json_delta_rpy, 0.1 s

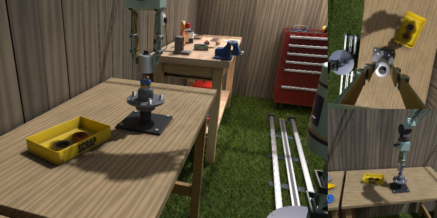R 767 261 255, -1 1 -100, 100 -1 -1, 57. Base. Camera 423 1234 460, 25 -90 -36, -96 -28 3

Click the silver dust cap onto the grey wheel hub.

{"arm": {"position": {"x": 0.1, "y": -1.3, "z": -1.5}, "grip": 0.27}}
